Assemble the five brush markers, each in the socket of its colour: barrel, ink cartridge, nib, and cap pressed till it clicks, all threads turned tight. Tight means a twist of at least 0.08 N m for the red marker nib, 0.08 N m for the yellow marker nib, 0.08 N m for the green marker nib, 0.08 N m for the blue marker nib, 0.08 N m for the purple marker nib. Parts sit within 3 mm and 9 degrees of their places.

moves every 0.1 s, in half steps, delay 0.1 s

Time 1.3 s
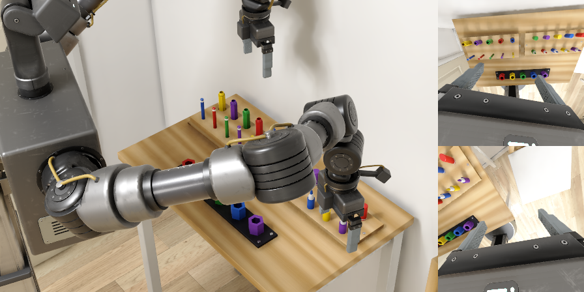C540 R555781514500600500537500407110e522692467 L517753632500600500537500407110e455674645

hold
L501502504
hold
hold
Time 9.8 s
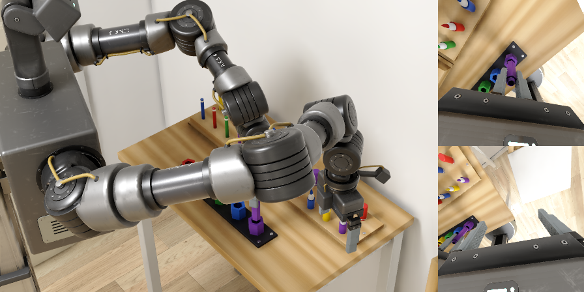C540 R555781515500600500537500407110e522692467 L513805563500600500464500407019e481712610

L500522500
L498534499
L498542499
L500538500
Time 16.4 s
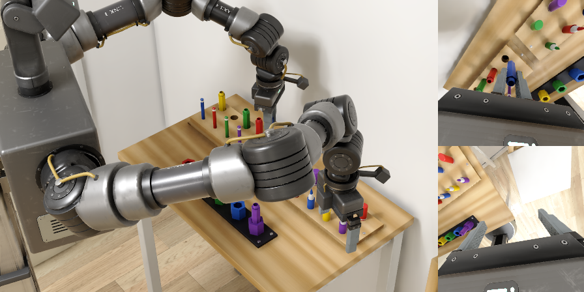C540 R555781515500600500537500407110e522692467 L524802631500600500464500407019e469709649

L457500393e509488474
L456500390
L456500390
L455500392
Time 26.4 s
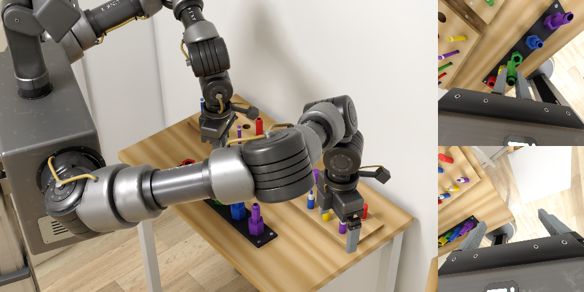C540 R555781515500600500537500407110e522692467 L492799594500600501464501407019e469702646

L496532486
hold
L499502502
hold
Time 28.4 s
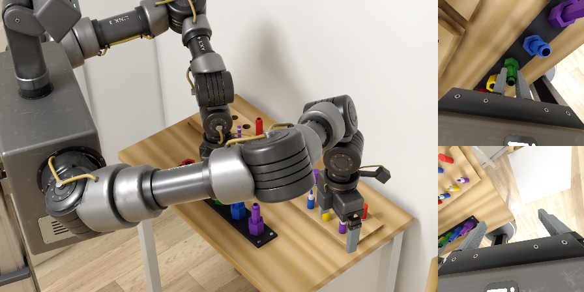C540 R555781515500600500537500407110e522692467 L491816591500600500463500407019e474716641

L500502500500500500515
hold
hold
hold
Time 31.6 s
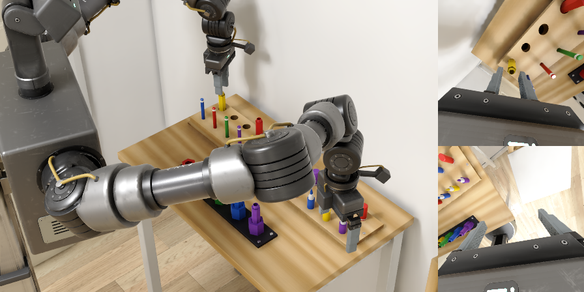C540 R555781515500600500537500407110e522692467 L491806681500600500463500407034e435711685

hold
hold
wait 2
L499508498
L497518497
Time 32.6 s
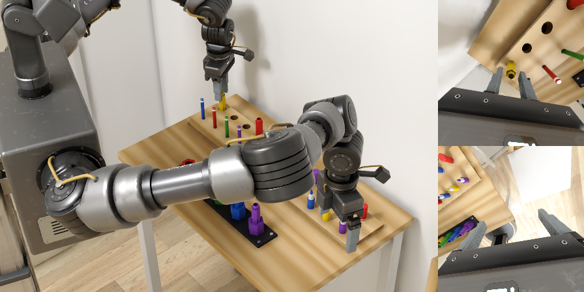C540 R555781515500600500537500407110e522692467 L491812681500600500463500407034e436715685

L499512498
hold
hold
L500500500500500500479
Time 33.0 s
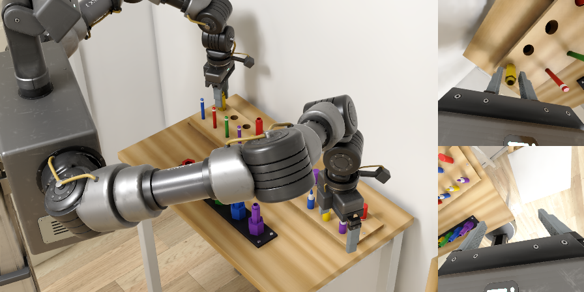C540 R555781515500600500537500407110e522692467 L491816681500600500463500407034e437717685

hold
hold
hold
hold
hold
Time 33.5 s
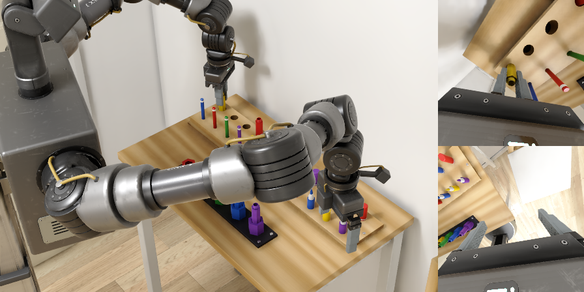C540 R555781515500600500537500407110e522692467 L491816681500600500463500407019e437717685

L500498500
L500488500500500500493
L500472500500500500504
L500442500
L499412496e485446500
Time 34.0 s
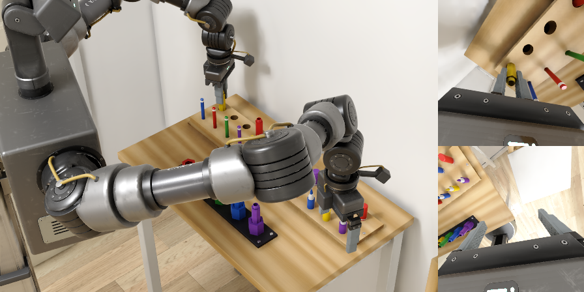C540 R555781515500600500537500407110e522692467 L491814681500600500463500407019e436716685

L496396478e485432496
L492398454
L490422425
L487450399
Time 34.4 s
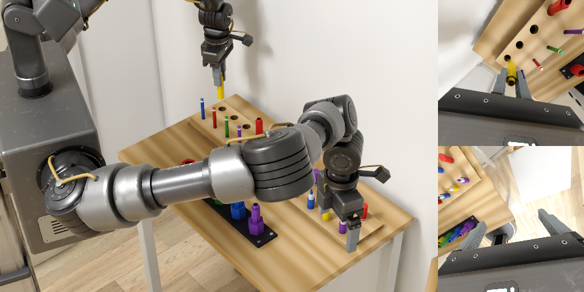C540 R555781515500600500537500407110e522692467 L490795676500600500463500407019e433704685

L486476388
L484492386e526488480
L485500384e536478468
L483502381e542470460
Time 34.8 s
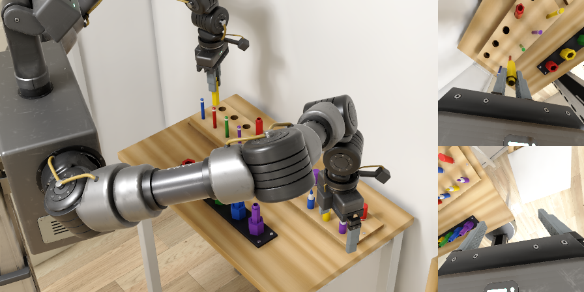C540 R555781515500600500537500407110e522692467 L487788655500600501463501407019e436699681

L483502381e548476455
L483502383e553488452
L485510384e561500444
L486520386e564508441
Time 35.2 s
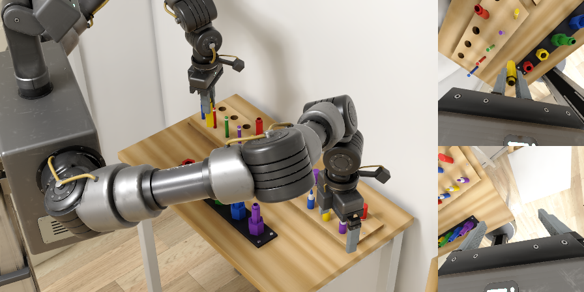C540 R555781515500600500537500407110e522692467 L484788631500600501463501407019e446695672

L486544394e569530440
L488564409498498499500e566546444
L491572435e552550454
L494562463
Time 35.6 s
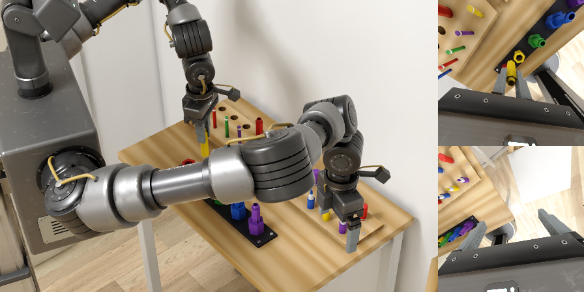C540 R555781515500600500537500407110e522692467 L481796609500600500464500407019e460700659

L496538484
L499514496
hold
hold
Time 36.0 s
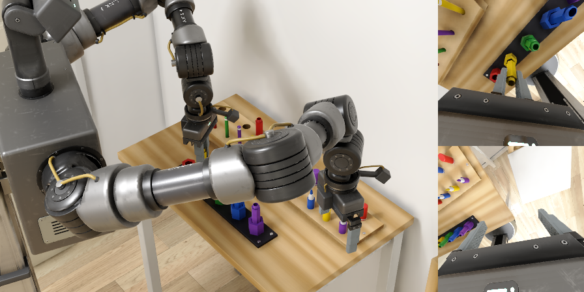C540 R555781515500600500537500407110e522692467 L480805604500600500464500407019e465706655

hold
hold
hold
L499502504500502500500
L497506503
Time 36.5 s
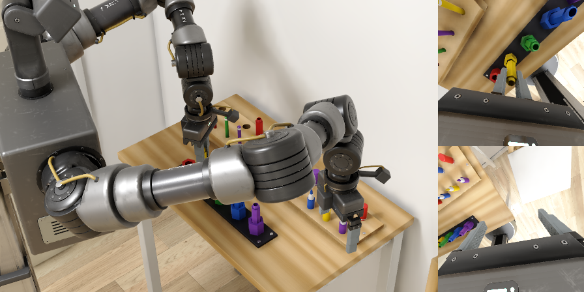C540 R555781515500600500537500407110e522692467 L480805604500600500464500407019e465706655

L498514501
L499522502
L500536500
L500544500
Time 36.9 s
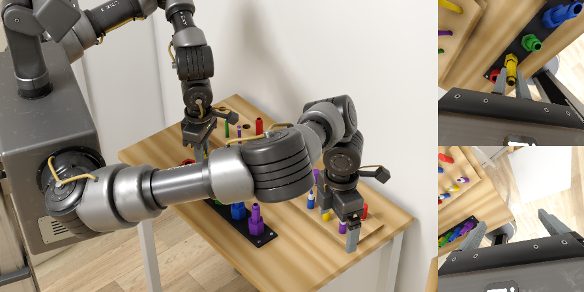C540 R555781515500600500537500407110e522692467 L480807605500600500463500407019e465708656

L500540500
L500528500
hold
L498504499
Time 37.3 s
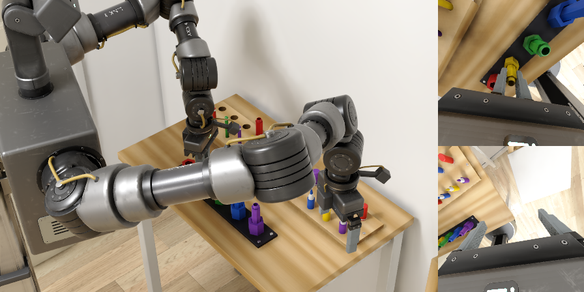C540 R555781515500600500537500407110e522692467 L480815605500600500463500407019e466715655

hold
hold
L500500500500500500515
hold
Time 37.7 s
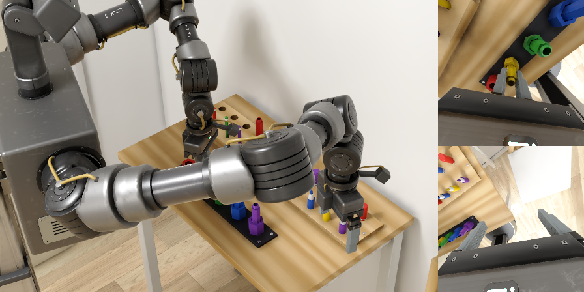C540 R555781515500600500537500407110e522692467 L480816605500600500463500407019e466716655

hold
hold
L500498500
L500488500
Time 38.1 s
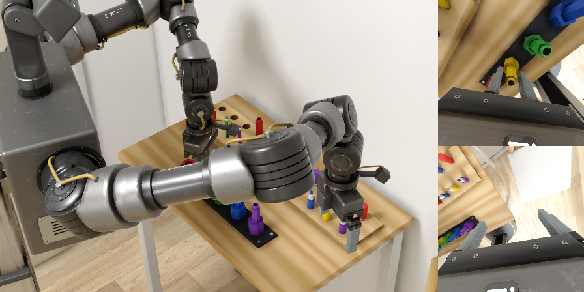C540 R555781515500600500537500407110e522692467 L480816605500600500463500407034e466716655

L500472500
L498446499
L499428502e484436504
L511436513
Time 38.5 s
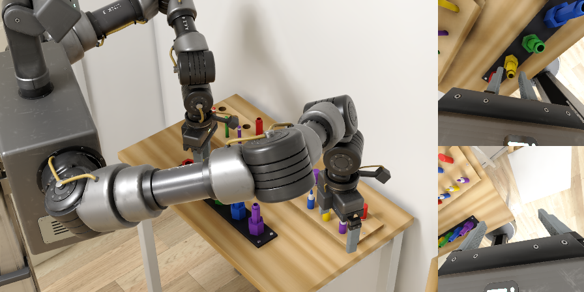C540 R555781515500600500537500407110e522692467 L480808604500600500463500407034e465711656

L525460530
L545484554
L563496573
L571500586
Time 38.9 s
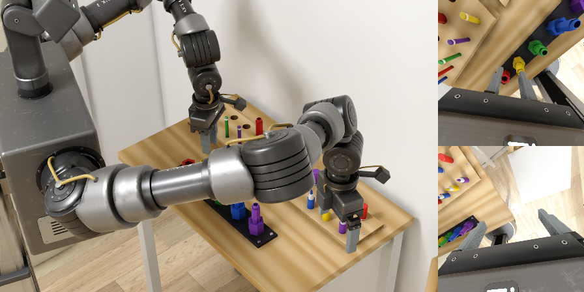C540 R555781515500600500537500407110e522692467 L487801612500600500463500407034e461703659

L575500589
L575500589e493500509
L575500587
L575500587
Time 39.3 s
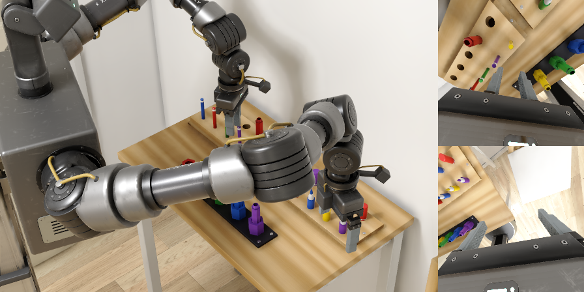C540 R555781515500600500537500407110e522692467 L502801630500600499463499407034e458705664

L572502584
L558512568
L542522549
L522526525
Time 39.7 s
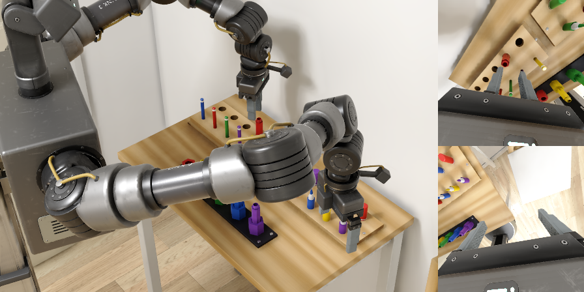C540 R555781515500600500537500407110e522692467 L515802646500600499463499407034e460707662

L510520509
hold
hold
hold
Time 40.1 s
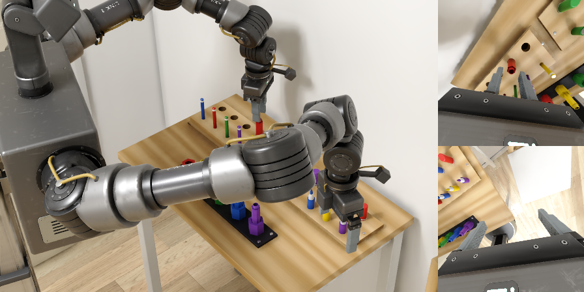C540 R555781515500600500537500407110e522692467 L517806648500600500463500407034e462711661

hold
hold
L498508499
L498520499
L499538498e508518494
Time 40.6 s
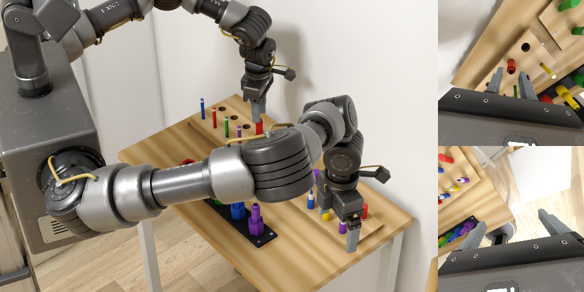C540 R555781515500600500537500407110e522692467 L517807648500600500463500407034e462711661

L499548498
L499544498
L500528500
hold
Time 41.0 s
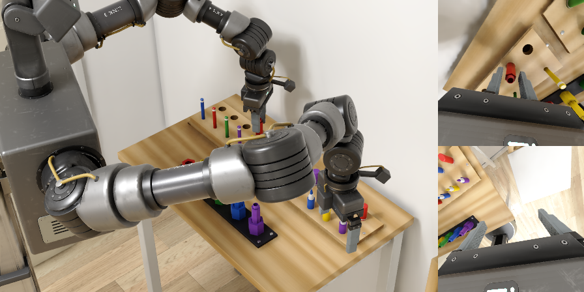C540 R555781515500600500537500407110e522692467 L517815648500600500463500407034e463716660

hold
L500500500
L500500500500500500479
hold
hold
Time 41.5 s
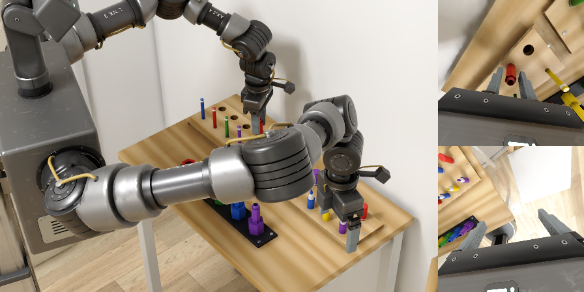C540 R555781515500600500537500407110e522692467 L517816648500600500463500407034e464717660

hold
hold
hold
L500494500500500500493
L500484500500500500504
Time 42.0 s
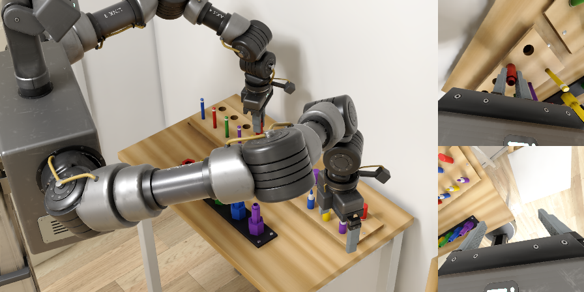C540 R555781515500600500537500407110e522692467 L517816648500600500463500407019e464717660

L498458499
L498426499
L490402493
L472394482
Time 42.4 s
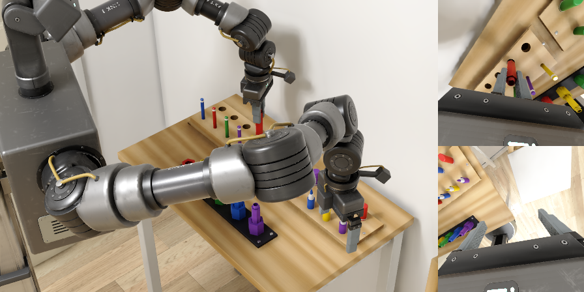C540 R555781515500600500537500407110e522692467 L517805648500600500463500407019e462711661

L447406467e461428520
L422434451e458442526
L406464441e459462528
L401486439
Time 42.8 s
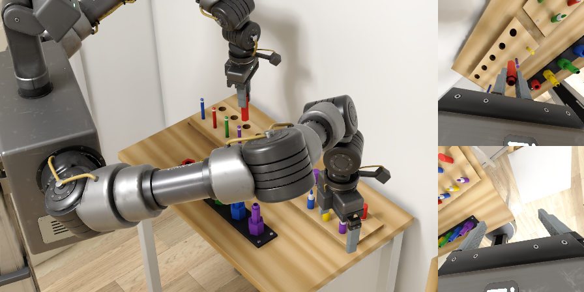C540 R555781515500600500537500407110e522692467 L505789640501600500463501407019e454698665

L399500439
L399506437
L403522438e496506505
L408546441e511520497
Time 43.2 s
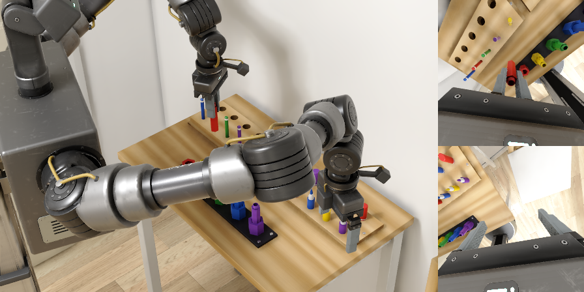C540 R555781515500600500537500407110e522692467 L485788628501600500463501407019e448695670

L422566451
L440578462
L463564477
L482538489
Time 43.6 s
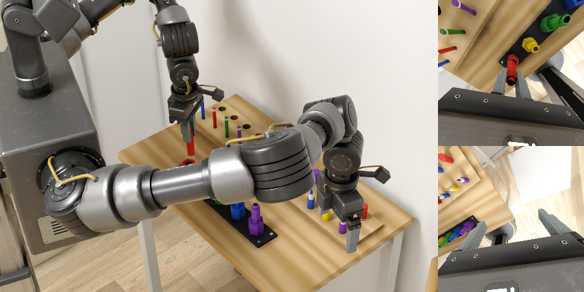C540 R555781515500600500537500407110e522692467 L470802619500600500463500407019e452702669

L495514496
hold
hold
hold
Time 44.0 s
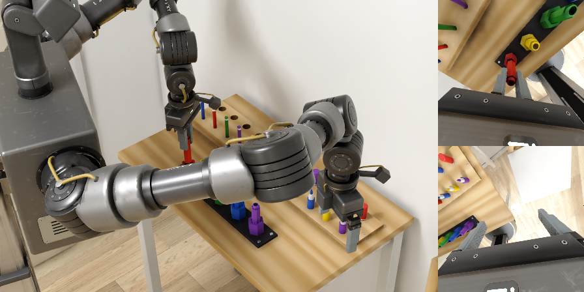C540 R555781515500600500537500407110e522692467 L469805618500600500463500407019e454707669

hold
hold
L500500500
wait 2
L499502502500498500500
L499506502
L499514502
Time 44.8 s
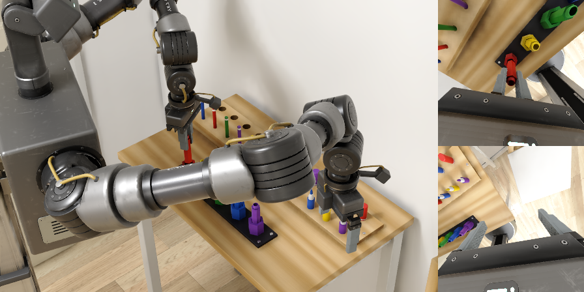C540 R555781515500600500537500407110e522692467 L469805618500600500464500407019e454707669

L500522500
L500534500
L500544500
L500540500
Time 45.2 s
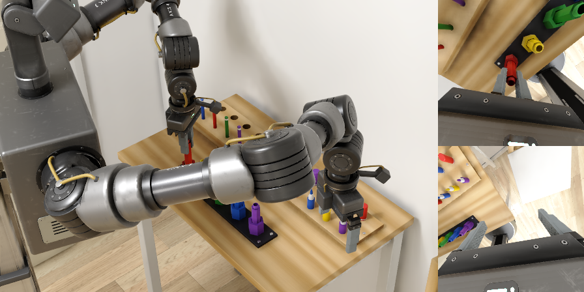C540 R555781515500600500537500407110e522692467 L469810618500600500464500407019e455711669

L500526500
L498512499
hold
hold
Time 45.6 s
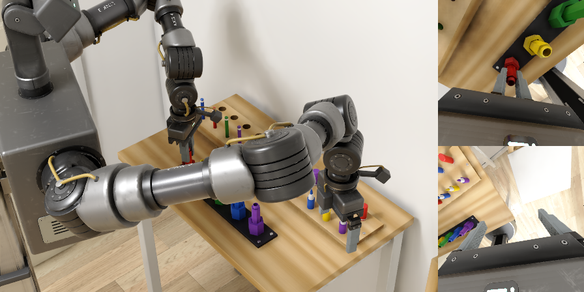C540 R555781515500600500537500407110e522692467 L469816618500600500464500407019e456716669

hold
L500500500500500500515
hold
hold
hold
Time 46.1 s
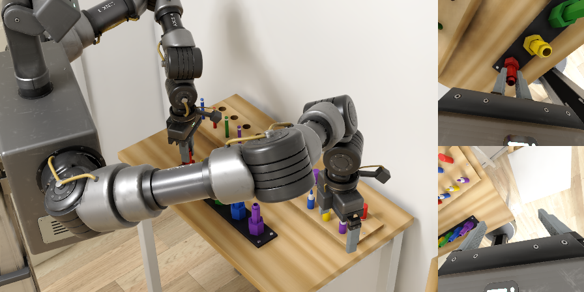C540 R555781515500600500537500407110e522692467 L469816618500600500464500407025e456716669

hold
hold
L500494500
L500482500
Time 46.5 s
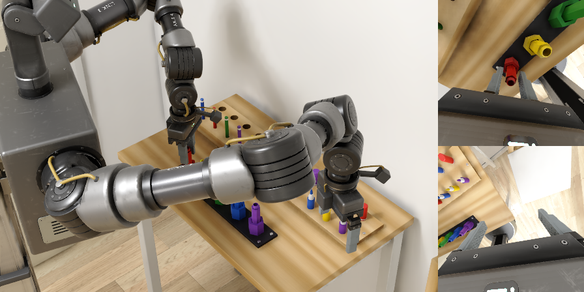C540 R555781515500600500537500407110e522692467 L469816618500600500464500407034e456716669

L500460500
L500434500e488438499
L507426504
L522446512
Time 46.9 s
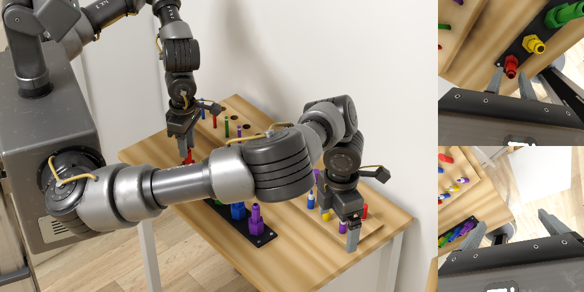C540 R555781515500600500537500407110e522692467 L469808618500600500464500407034e454709669

L544472527499500502490
L574488541
L593498553500500500500
L601500555e511504489
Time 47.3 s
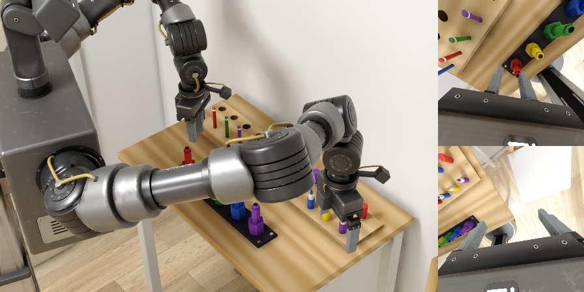C540 R555781515500600500537500407110e522692467 L478800623500600500464500407030e451703671

L597500554e517500482
L592500551
L570506540
L541518524
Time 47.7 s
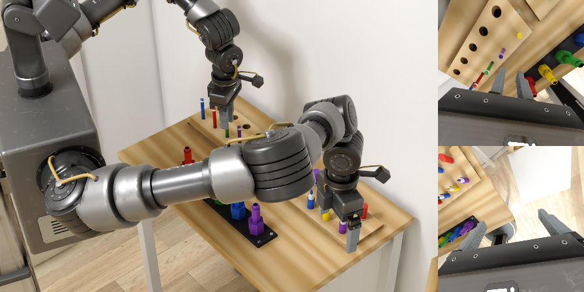C540 R555781515500600500537500407110e522692467 L498800634499600499464499407024e454704668

L518522511
L505512504
hold
hold
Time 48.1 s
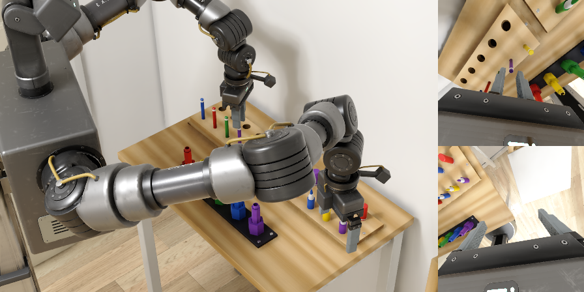C540 R555781515500600500537500407110e522692467 L504803637500600500464500407024e456707666

hold
hold
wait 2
L498504499
L499510498
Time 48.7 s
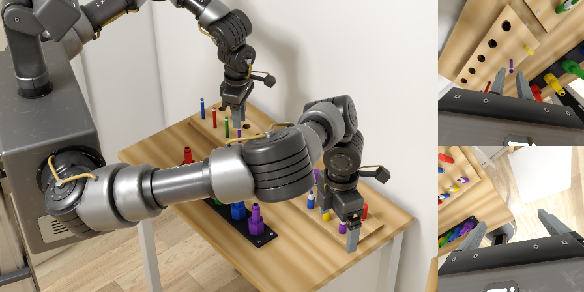C540 R555781515500600500537500407110e522692467 L504803637500600500464500407024e456707666

L499520498
L501526498
L500522500
L500516500
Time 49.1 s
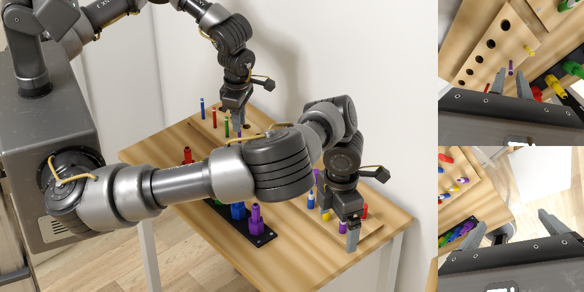C540 R555781515500600500537500407110e522692467 L504807637500600500464500407024e457709666

hold
hold
hold
L500498500500500500484
hold
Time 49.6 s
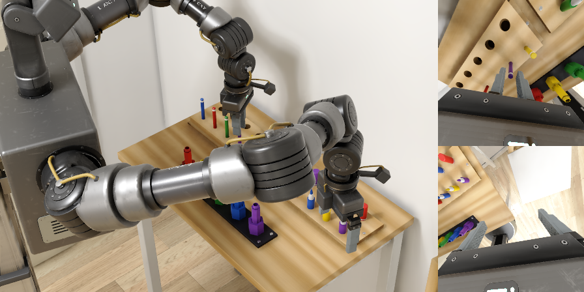C540 R555781515500600500537500407110e522692467 L504809637500600500464500407024e458711666

hold
hold
hold
hold
L500494500
